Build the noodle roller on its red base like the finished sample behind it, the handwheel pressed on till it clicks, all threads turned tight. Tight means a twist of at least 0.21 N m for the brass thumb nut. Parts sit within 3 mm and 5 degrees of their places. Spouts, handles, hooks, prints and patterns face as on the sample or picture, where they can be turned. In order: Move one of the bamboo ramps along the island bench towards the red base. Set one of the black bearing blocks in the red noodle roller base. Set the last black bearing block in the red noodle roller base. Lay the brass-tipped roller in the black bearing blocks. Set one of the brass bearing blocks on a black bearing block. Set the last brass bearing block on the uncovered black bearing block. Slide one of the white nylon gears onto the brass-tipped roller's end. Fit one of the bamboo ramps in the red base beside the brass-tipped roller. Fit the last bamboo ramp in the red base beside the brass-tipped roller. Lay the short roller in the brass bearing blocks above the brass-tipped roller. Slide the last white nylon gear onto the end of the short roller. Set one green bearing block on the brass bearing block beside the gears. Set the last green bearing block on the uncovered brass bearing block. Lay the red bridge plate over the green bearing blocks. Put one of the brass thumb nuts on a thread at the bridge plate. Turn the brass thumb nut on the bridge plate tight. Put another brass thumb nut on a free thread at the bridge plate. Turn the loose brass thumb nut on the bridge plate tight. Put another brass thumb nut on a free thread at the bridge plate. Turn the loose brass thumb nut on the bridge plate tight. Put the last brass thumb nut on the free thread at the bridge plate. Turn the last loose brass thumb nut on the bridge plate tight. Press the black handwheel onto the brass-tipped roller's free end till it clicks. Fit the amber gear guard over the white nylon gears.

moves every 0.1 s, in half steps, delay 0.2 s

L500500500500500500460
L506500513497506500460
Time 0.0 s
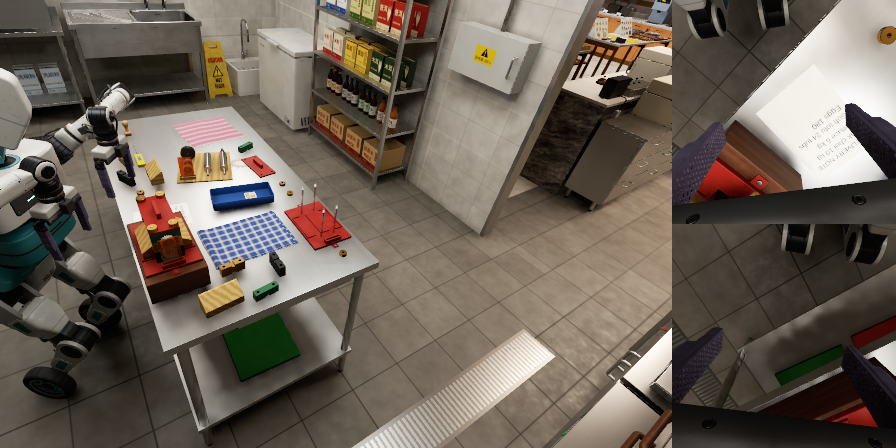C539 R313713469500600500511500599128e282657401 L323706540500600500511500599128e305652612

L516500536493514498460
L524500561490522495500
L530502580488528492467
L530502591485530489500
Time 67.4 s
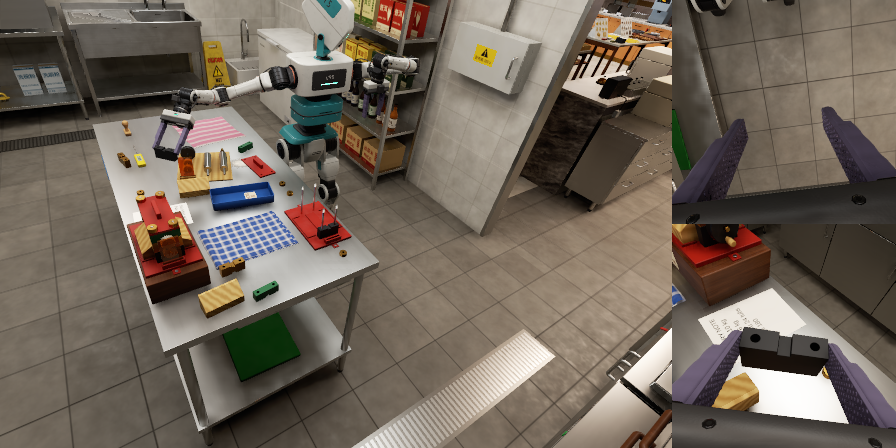C539 R349700597481561423403500524088e376685719 L568687702500600500585500552080e620637755

R610482480497482500500e501500489
R610484480499482498500
R610484480499482498500
R610484480497482500500e500490476
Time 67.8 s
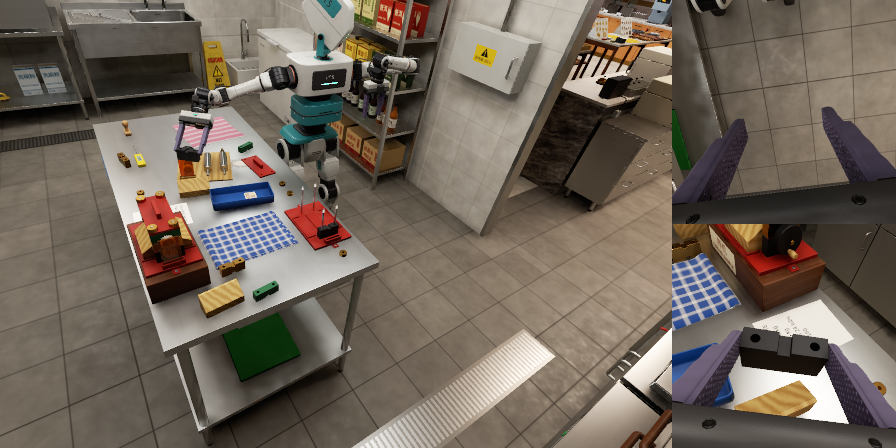C539 R373698593492560421401501511088e376685716 L568687702500600500585500552080e620637755

R612486482497482500500e502492472
R610486483497482497500e501484467
R610486483499482498500e499480466
R610488483497482500500e503478460
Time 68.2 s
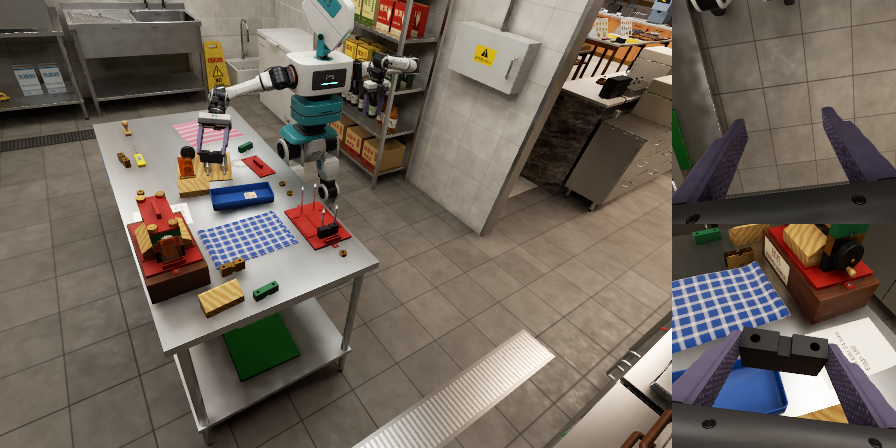C539 R398695589503560420400502498088e376682710 L568687702500600500585500552080e620637755

R609490481497482500500e504474456
R609490481499482498500e506468452
R610490483499482498500e507462451
R609490484497482500500e510458451
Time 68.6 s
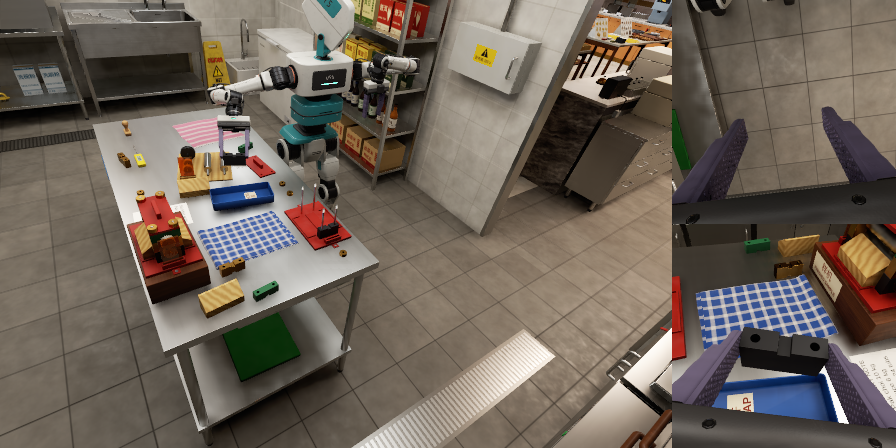C539 R422694584514560421401502484088e377675700 L568687702500600500585500552080e620637755

R609494484497482500500e515454447
R609494484497484497500e521442442
R609502484499484498500
R609504484499482498500
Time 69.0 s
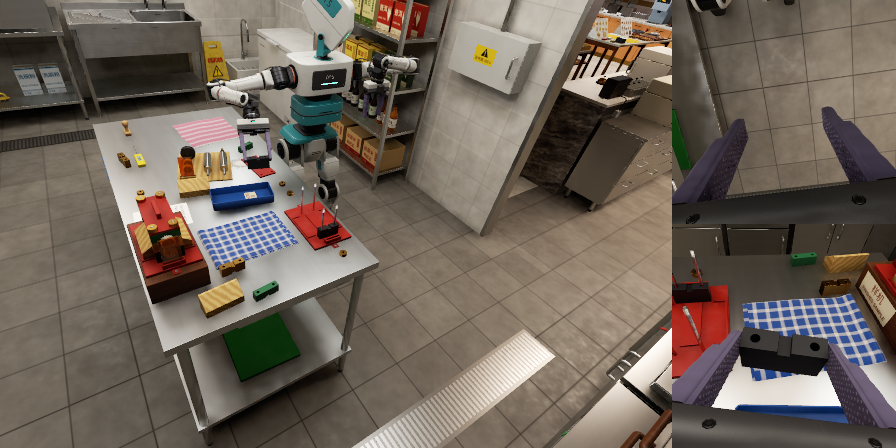C539 R444694581523559423404502473088e379667691 L568687703500600500585500552080e620637755

R607506483499482498500
R606510484499482498500
R605514483499484498500
R602516482499484498500
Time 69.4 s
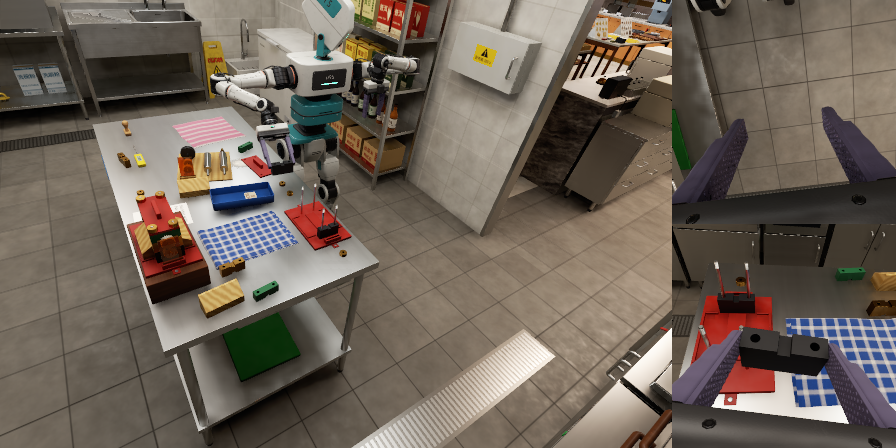C539 R471696577535559427409503459088e390653674 L568687702500600500585500552080e620637755

R586512486497486500500
R563508490497490500500
R534500494
R509496498499498498500
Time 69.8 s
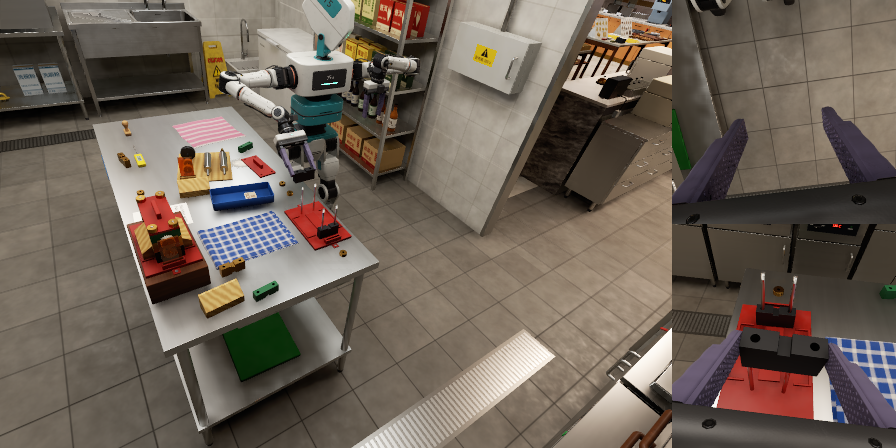C539 R490700574542559431413503450088e400648665 L568687702500600500585500552080e620637755

hold
hold
hold
hold
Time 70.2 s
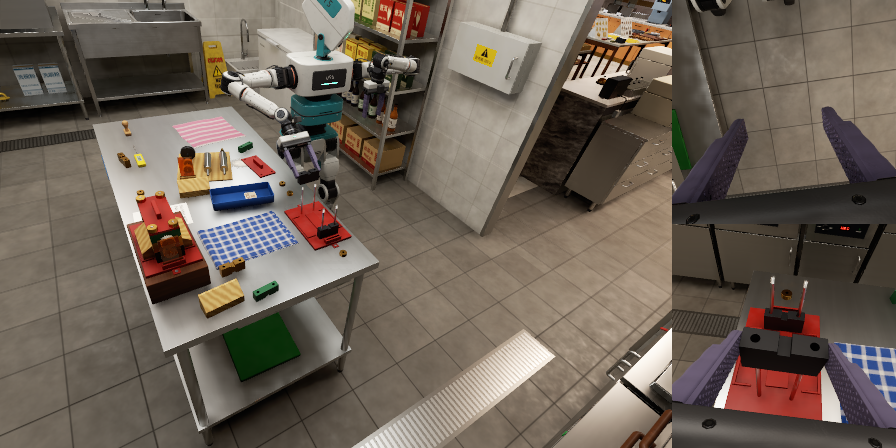C539 R492701573544558432414503448088e403647663 L568687702500600500585500552080e620637755

R498494501
R497492500499500498500
R500492500
R500494500
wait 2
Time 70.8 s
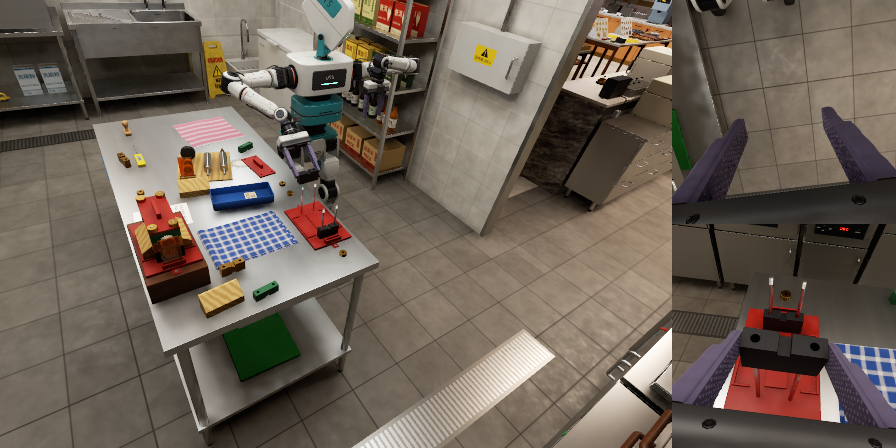C539 R492700573544558431414504448088e403647663 L568687702500600500585500552080e620637755

R500496500
R503498497499500498500
R506500495
R508502493
R506502495
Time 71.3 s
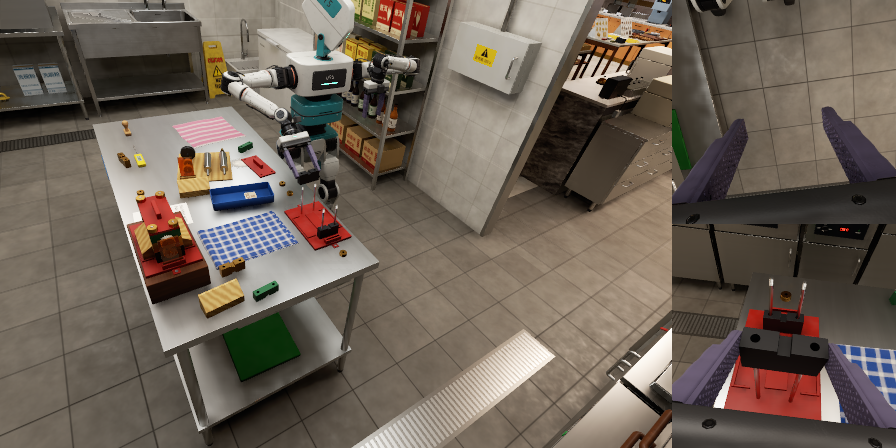C539 R493701572544558431414504449088e403647662 L568687702500600500585500552080e620637755

R502504499
R500506500499500498500
R498506501
R500506503
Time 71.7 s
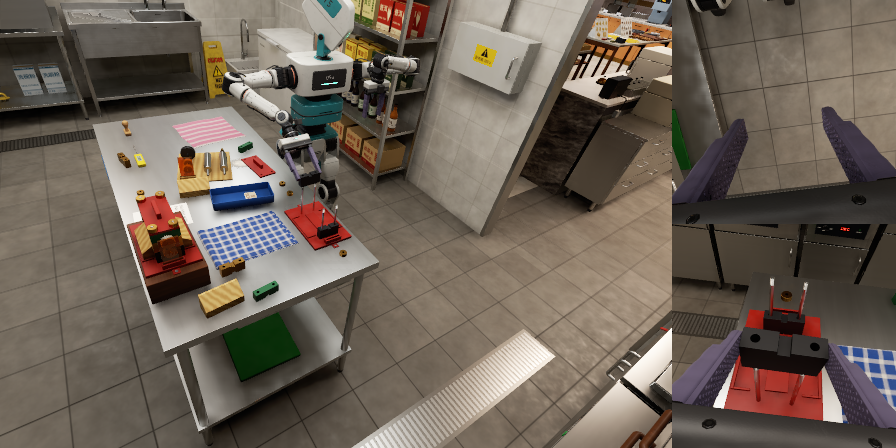C539 R493703571544558431414504449088e405648661 L568687702500600500585500552080e620637755

R500506503
R500508503
R498508501
R498508501
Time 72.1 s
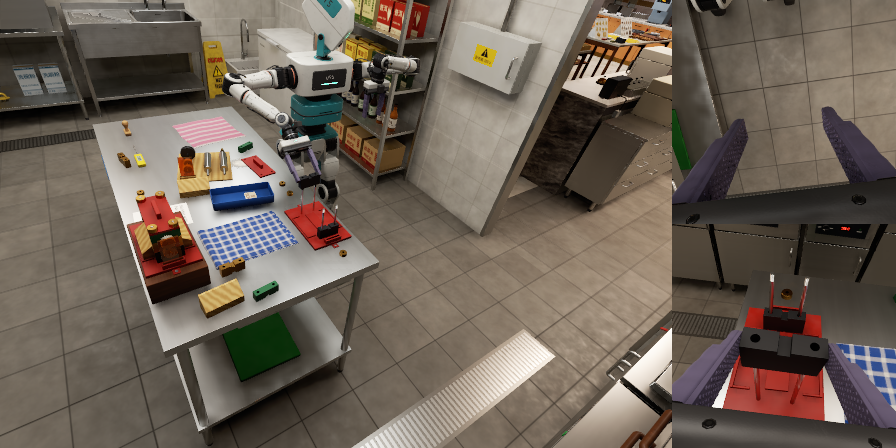C539 R493705571544558431414504448088e405649661 L568687702500600500585500552080e620637755

R498506501
R500506503
R498506504
R498508504
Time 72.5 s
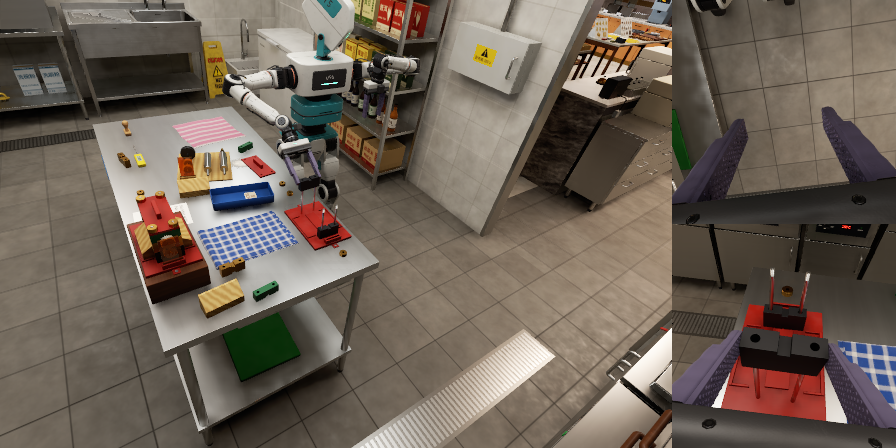C539 R493708571544558431414504448088e405650661 L568687702500600500585500552080e620637755

R497508503
R497504503
hold
hold
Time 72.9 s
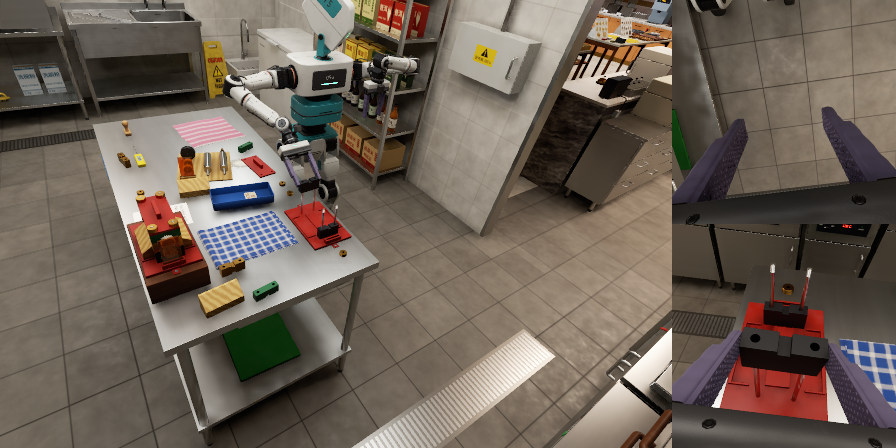C539 R494710571545557431415504448088e405650661 L568687702500600500585500552080e620637755

R500512503501500507500
R503528503502500511500e521494487
R503552503502500509500e524504484
R500566503e518520487
R497578503
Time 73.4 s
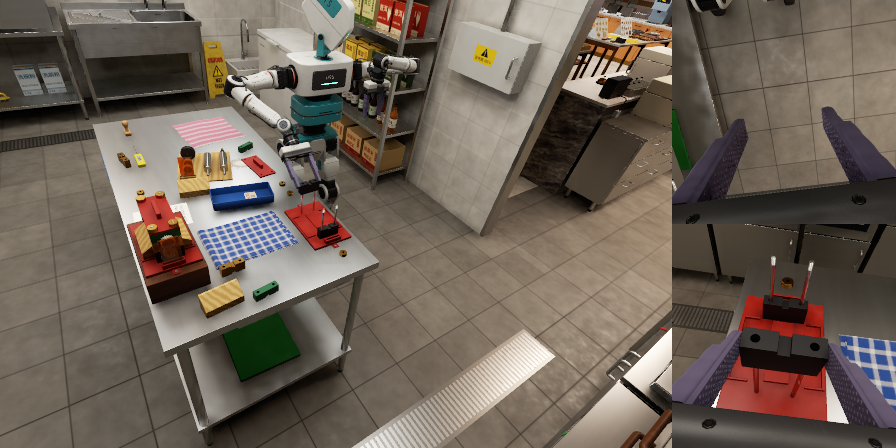C539 R494715571541561432414500448088e409650658 L568687702500600500585500552080e620637755

R498576501
R500568503
R500554503
R498538501
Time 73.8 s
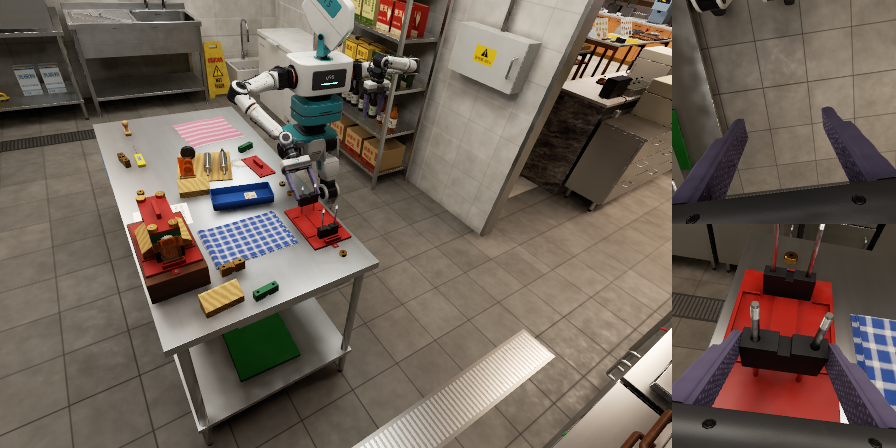C539 R494732571541561432414500448088e412659656 L568687702500600500585500552080e620637755

R498522501
R500508503
hold
hold
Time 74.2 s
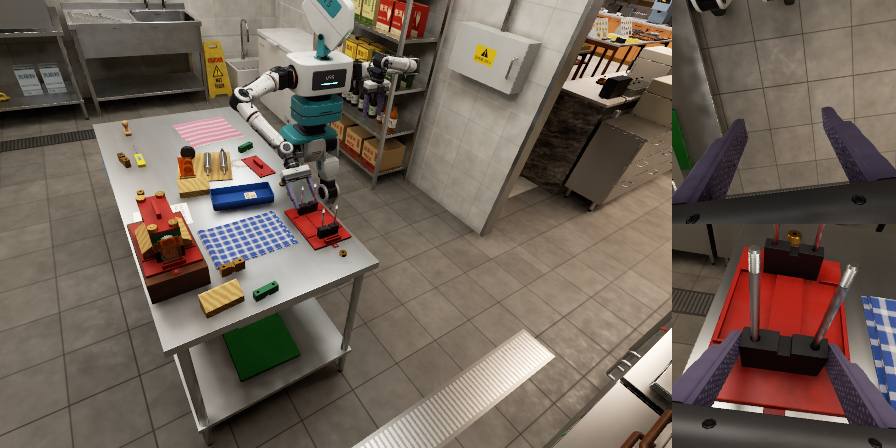C539 R494740571541561432414500448088e413662656 L568687702500600500585500552080e620637755

R500498500
hold
hold
hold
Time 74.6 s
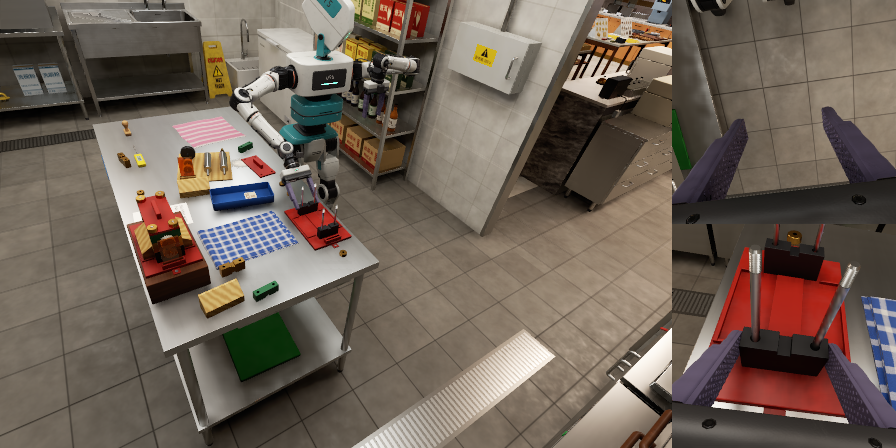C539 R494740571541561432414500448088e413662656 L568687703500600500585500552080e620637755

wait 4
R500498500499500498512
R500500500500500500500
hold
hold
hold
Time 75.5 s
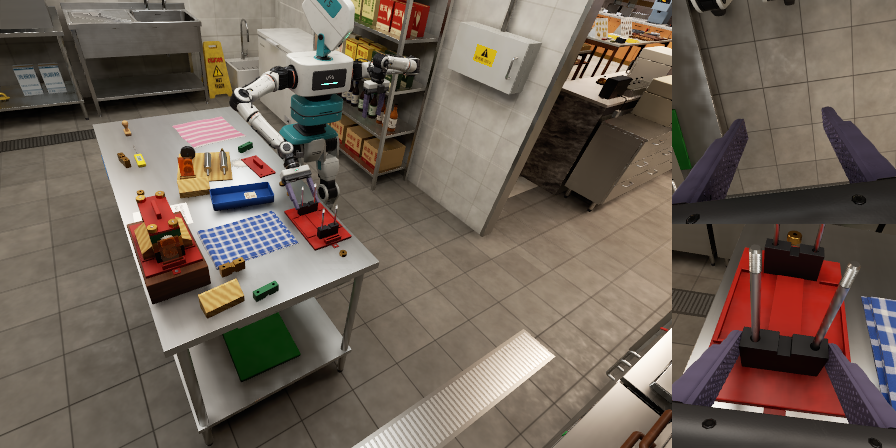C539 R494740571541561432414500448088e413662656 L568687703500600500585500552080e620637755

hold
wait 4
R498502501
hold
R501502502
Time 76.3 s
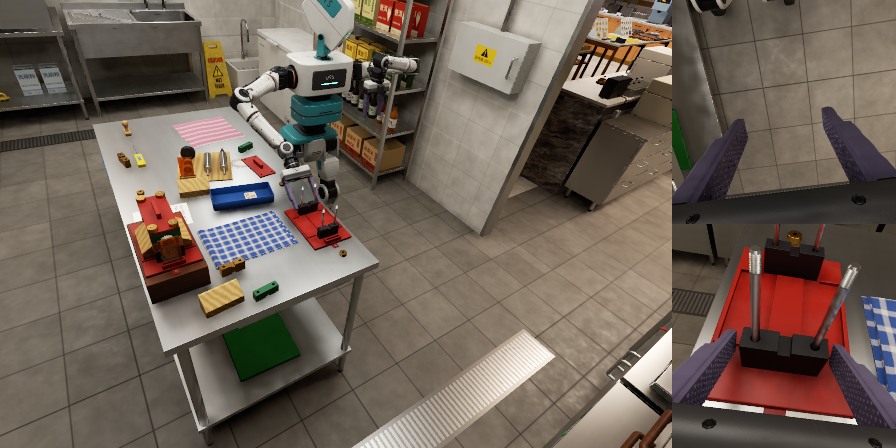C539 R494740571541561432414500448100e413662656 L568687703500600500585500552080e620637755

hold
hold
R500496500
R500474500
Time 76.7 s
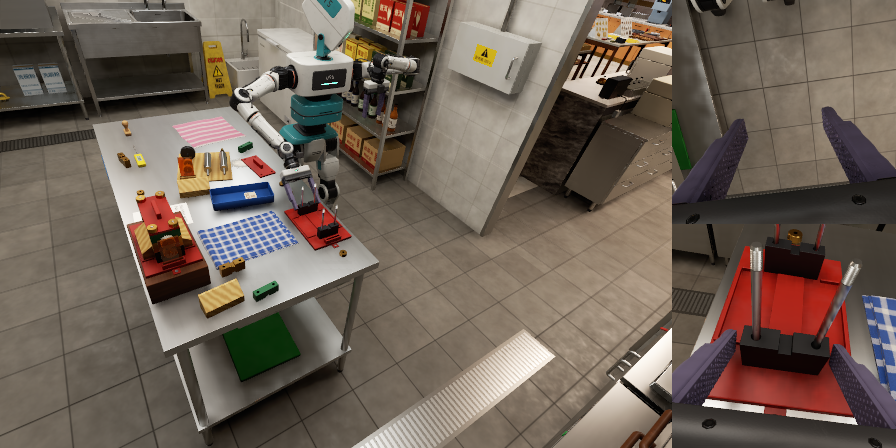C539 R494740571541561432414500448100e413663656 L568687703500600500585500552080e620637755

R500448500
R500420500
R500402500e481452512 Le500500500
R498396501e482450513
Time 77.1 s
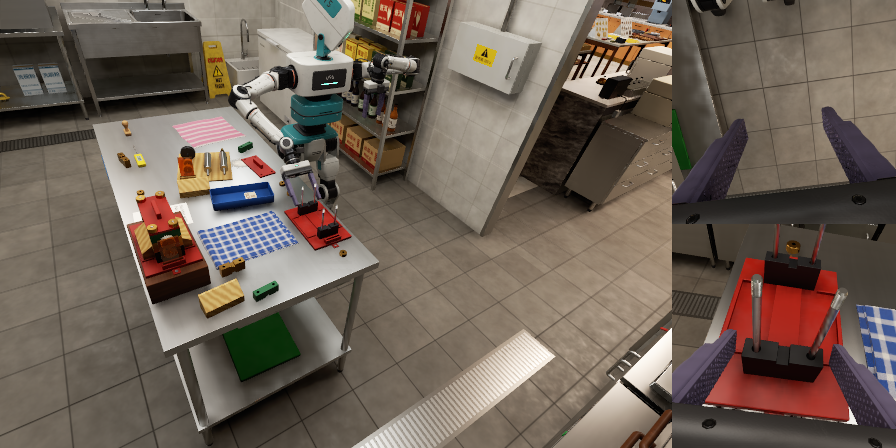C539 R494729572541561432414500448100e410657657 L568687703500600500585500552080e620637755

R493400504501502502461e478460517
R465428520508504503500e463474527
R434460543516506510500e451482538
R417486557521506511500
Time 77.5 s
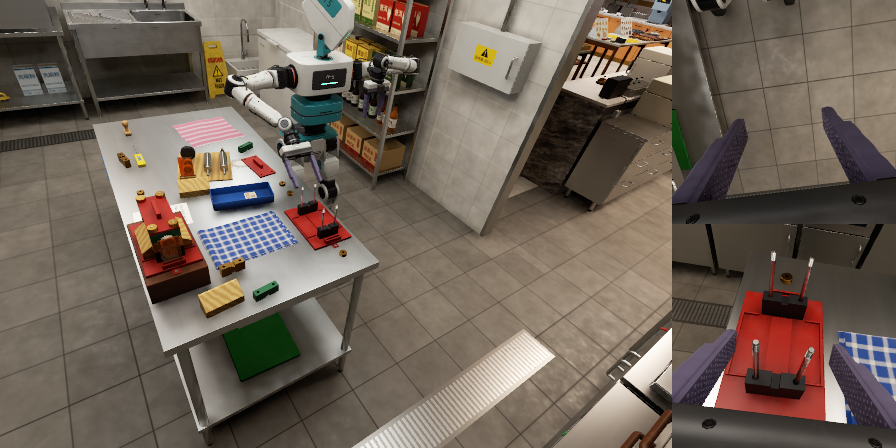C539 R491709574539563433414500450100e405649661 L569687703500600500585500552080e620637755

R412500564523506511500
R410508564525508513500
R410510564525508513500
R408512565525508513500
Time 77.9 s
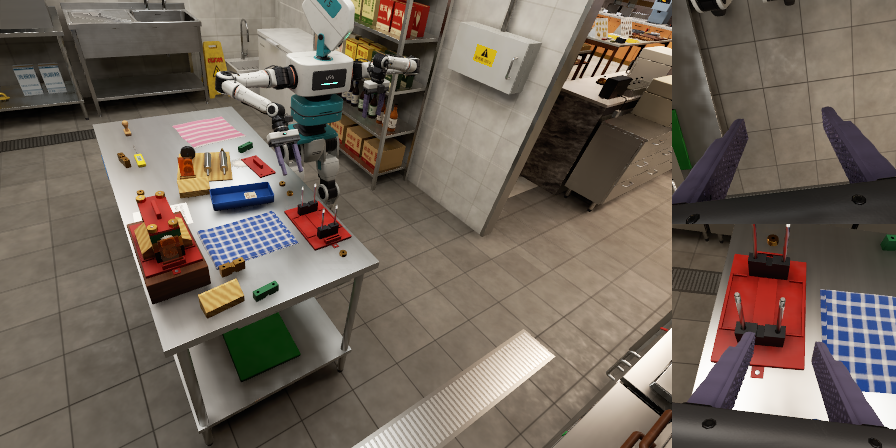C539 R474707585532575441412500453061e395650669 L568687703500600500585500552080e620637755

R408512565525508513500
R408514565523508511500
R409518567523508511500
R409520567523508511500
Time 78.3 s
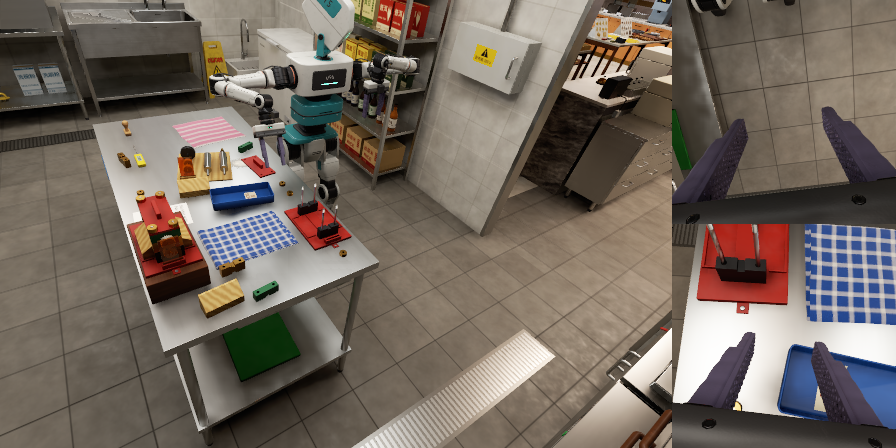C539 R452710602521588456409500458061e383659682 L568687703500600500585500552080e620637755

R411522568525508510500e479538545
R408524568525508510500e483540544
R411524568523508511500e488536540
R412528570523508511500e487530543
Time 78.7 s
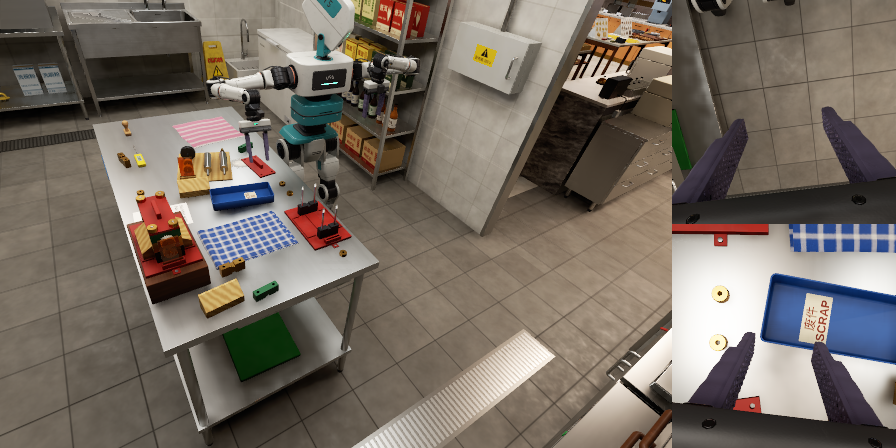C539 R435714615514594469407501462061e379665690 L568687703500600500585500552080e620637755

R413530571525508510500e489526545
R413530571525508510500e492522542
R415532570525508510500e489506545
R416536571524508509500e485486550
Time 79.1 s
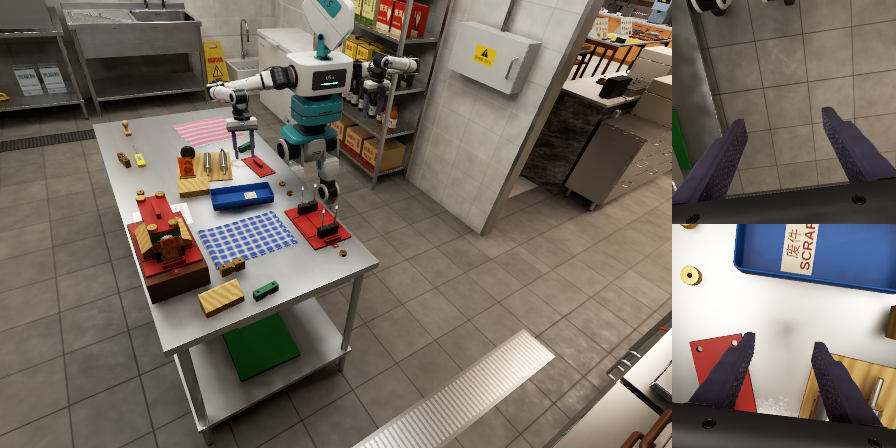C539 R414720632505599488406501467061e376674703 L568687703500600500585500552080e620637755

R419536571524508509500e484470551
R422536572522508510500e486460547
R426536568521506508500e489462542
R440530556518506505500e494476529
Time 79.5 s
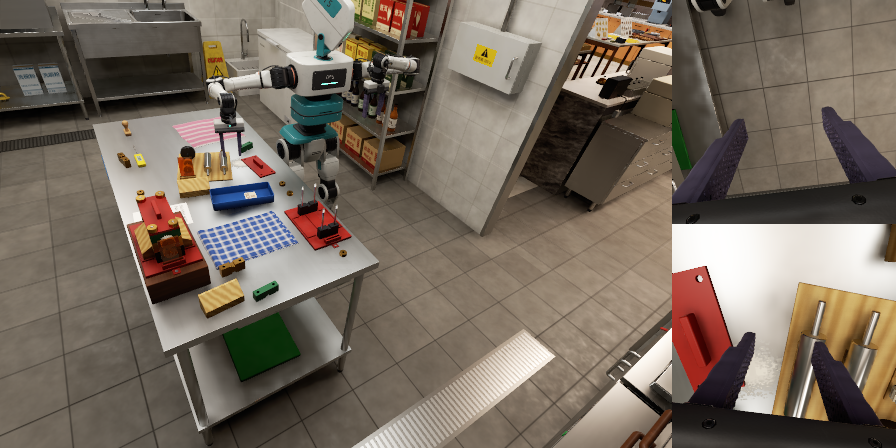C539 R399727646500600504404501472061e373671712 L568687703500600500585500552080e620637755

R455522542514504504500e497492521
R476512524508502503500
hold
R500502500
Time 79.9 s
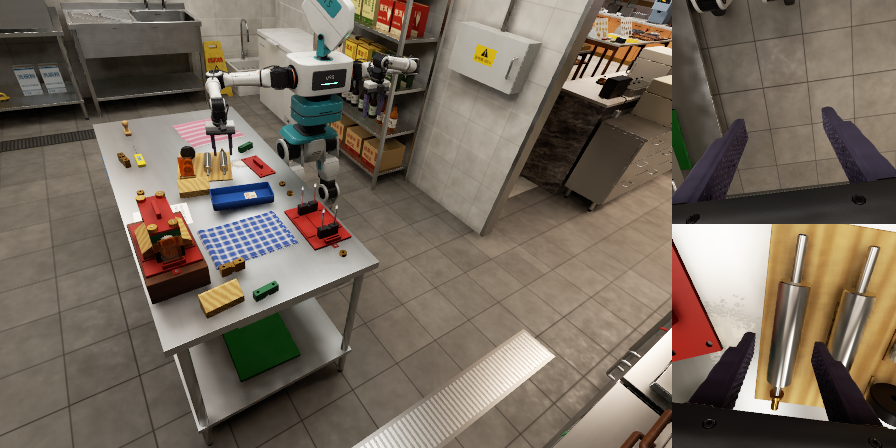C539 R386733658496599516403500476061e371666720 L568687703500600500585500552080e620638755

hold
R500504500
R500518500
R498534501
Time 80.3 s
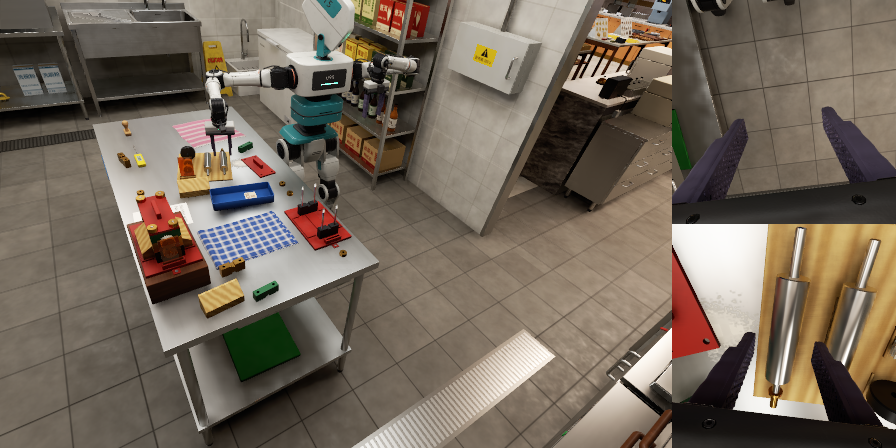C539 R386734658496599516403500476061e371666720 L568687703500600500585500552080e620637755

R497546503
R497548505e501508502
R498540507
R500528506
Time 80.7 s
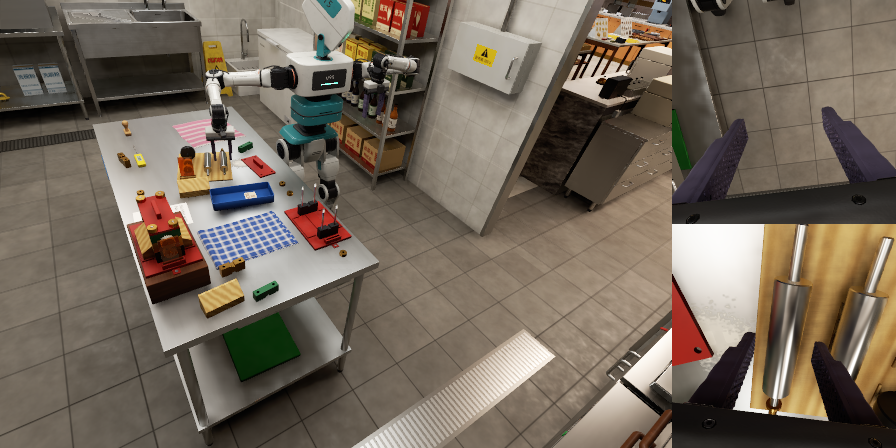C539 R386743659496599517403500476061e371666720 L568687703500600500585500552080e620637755

R500516503
R500504500
hold
R500500500500498500460
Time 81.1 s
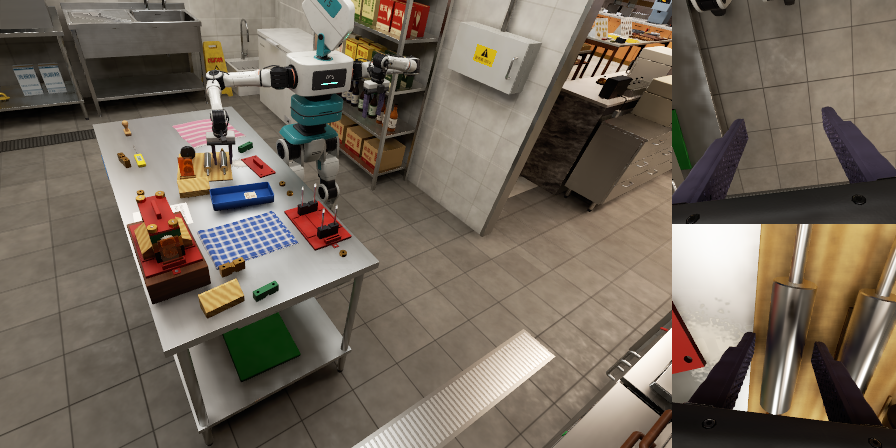C539 R386747659496599516403500476061e371666720 L568687703500600500585500552080e620637755

R500500500500498500460
R500500500501500502460
hold
R500500500500500500460
R500500500500500500490
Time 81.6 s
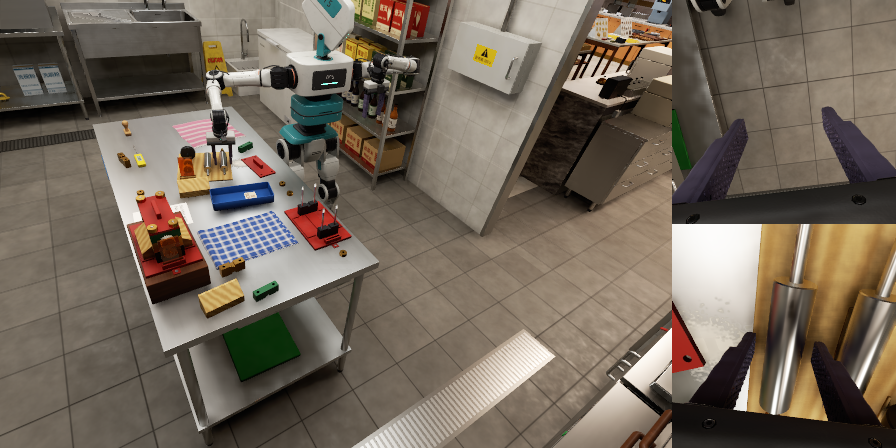C539 R386747659495598517403500475040e372666720 L568687703500600500585500552080e620637755

R500500500500500500490
R500500500500500500490
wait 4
R504474499
R510446496499498498500e500498503
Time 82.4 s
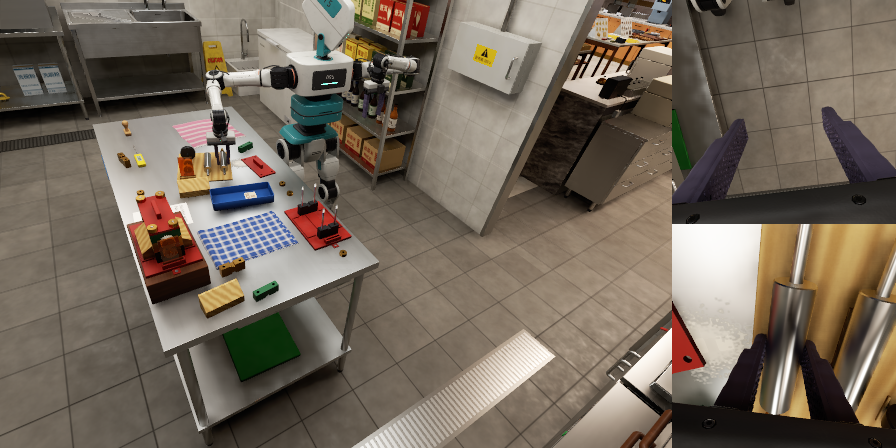C539 R386747659495598517403500475037e372666720 L568687703500600500585500552080e620637755

R529420485499496498500e501500489
R550400478500494500500e500486470
R561400473497490500500e501462459
R564410476499490498500e504452456 Le500500500
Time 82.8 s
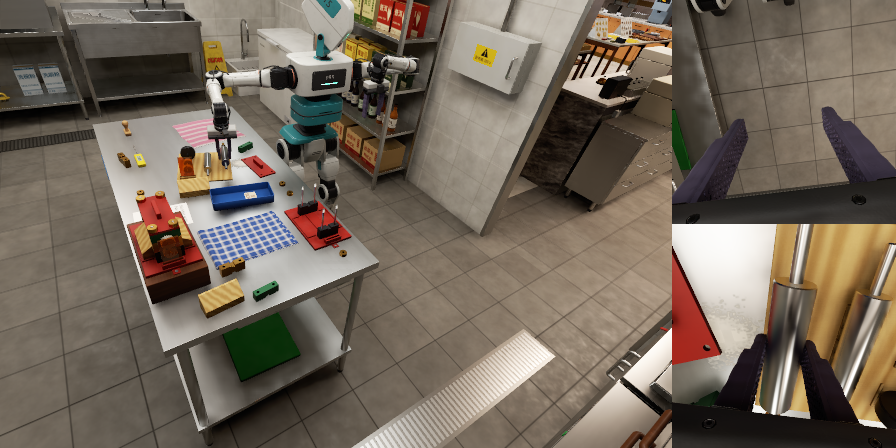C539 R392733657496599516404500473037e372665717 L568687703500600500585500552080e620637755

R569418479499490498500e507462451 Le499500498
R577422478499488498500e510472448 Le499500498
R583432480497488497500
R589440483496490495500
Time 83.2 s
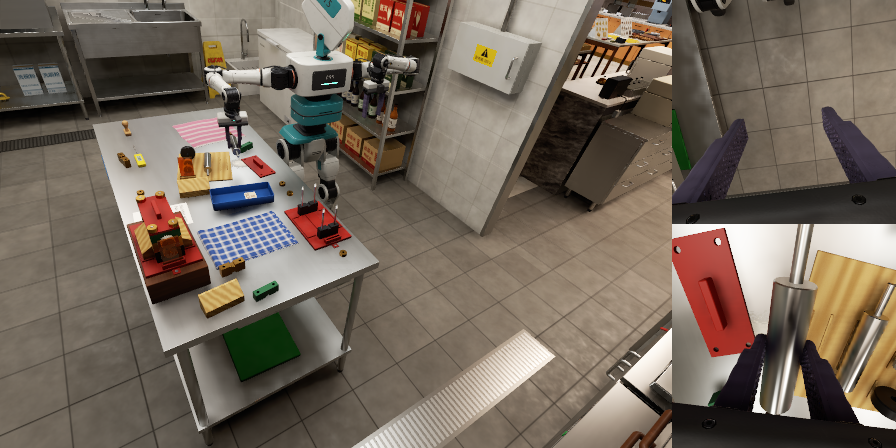C539 R407715652495599515406501465037e373656707 L568687702500600500585500552080e620637755

R596450488493490492500
R601460494492488491500
R602472501496486495500
R599482506501486502500
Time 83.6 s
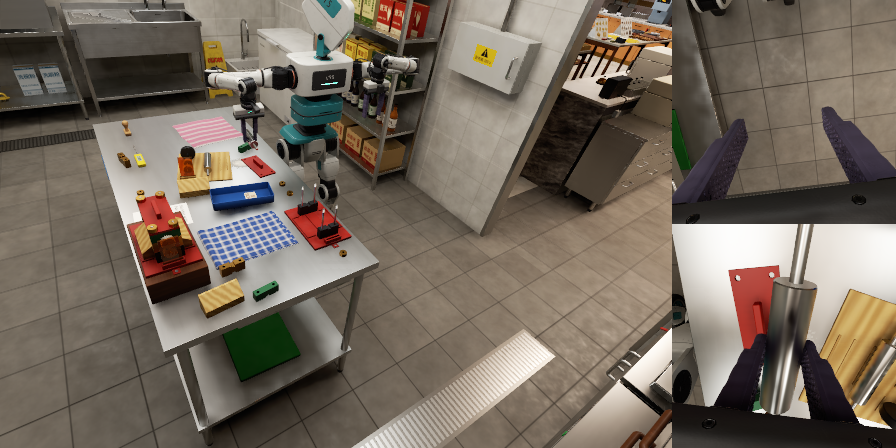C539 R427706649499599510410503457037e377656694 L568687702500600500585500552080e620637755

R582490508504488505500
R560492508505492503500
R531490505
hold
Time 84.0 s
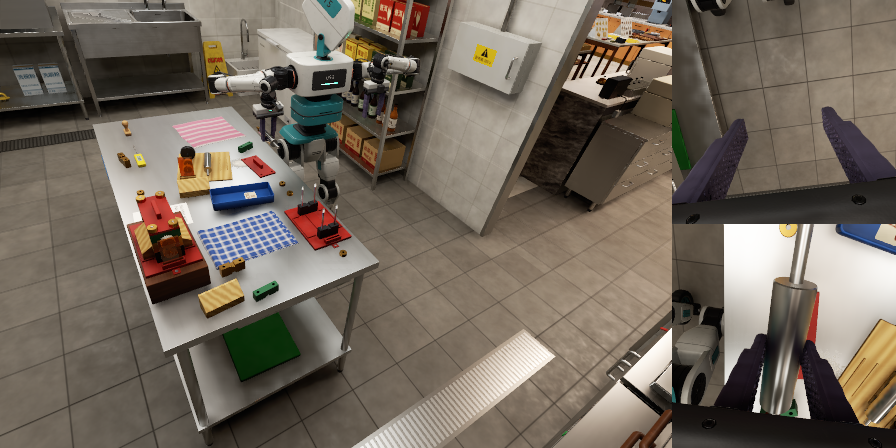C539 R446705651495599512414502449037e386656679 L568687702500600500585500552080e620637755

R498492501
hold
hold
hold
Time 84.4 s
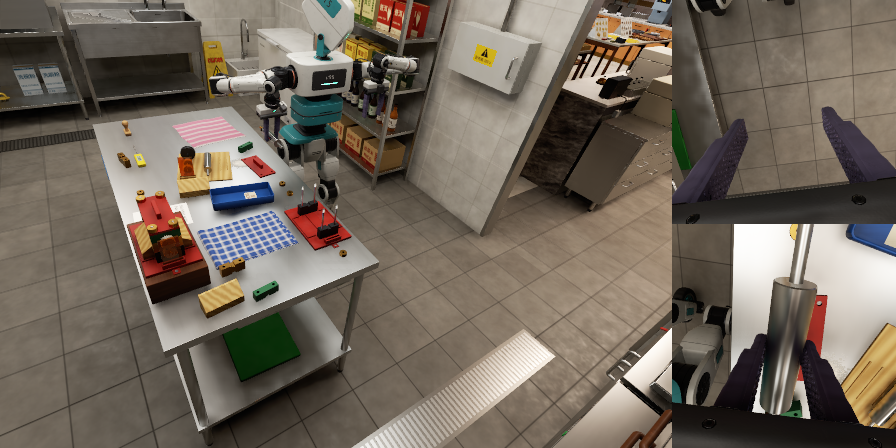C539 R447705651496599513414503449037e386656678 L568687702500600500585500552080e620637755

R501490502
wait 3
B502500500
B508500500
B517500500
R503492497 B527500500
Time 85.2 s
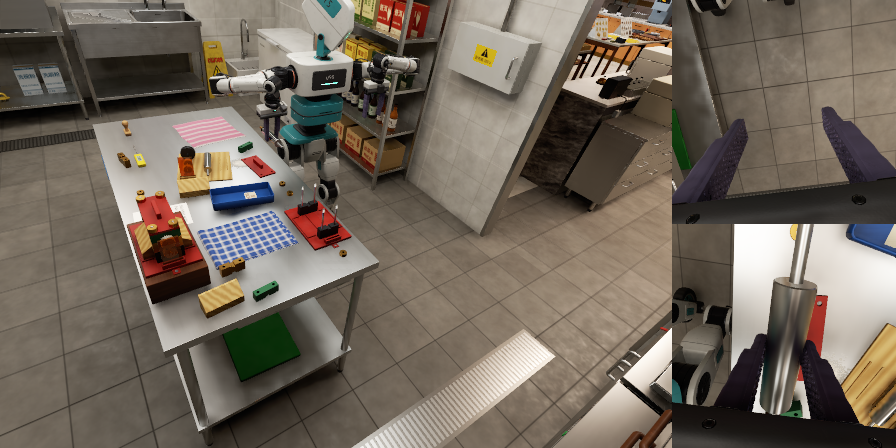C539 R447704650496599512414503449037e386656678 L569687702500600500585500552080e620637754

B536500500
B543500500
B550500500
B556500500
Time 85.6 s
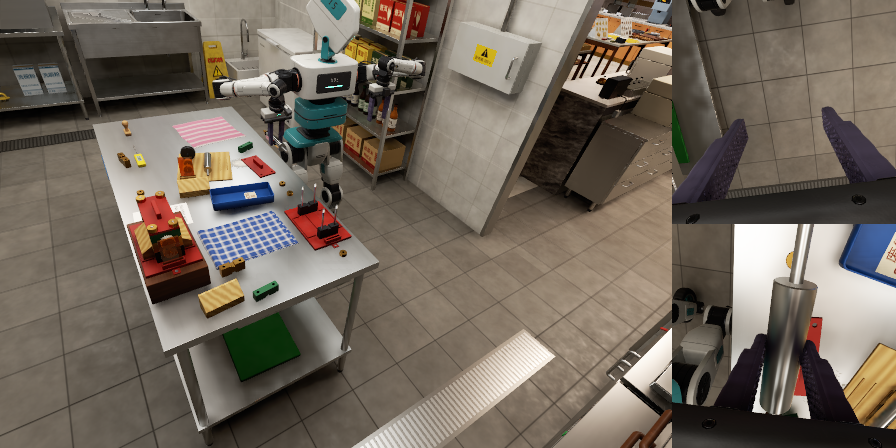C539 R455704637496599512414503449037e395656664 L577687689500600500585500552080e628637741

B560500501
B564500501
B566500500
B568500500
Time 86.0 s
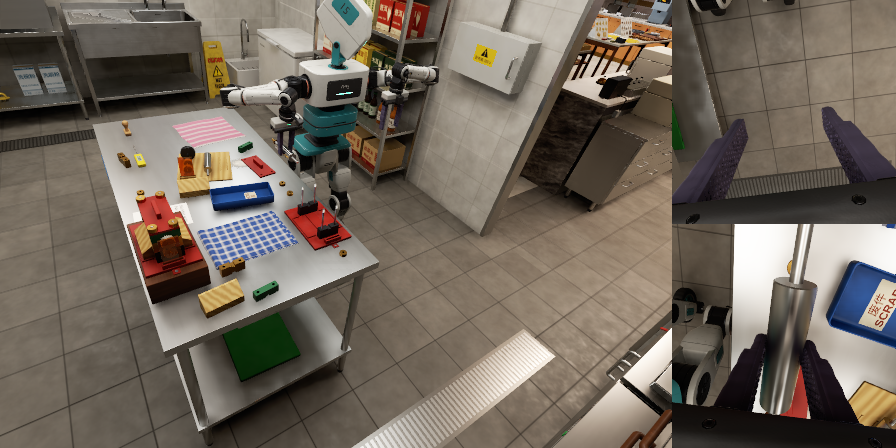C539 R469704614496599512414503449037e408656641 L590687666500600500585500552080e642637718

B568500500
B566500500
B563500500
B560500500
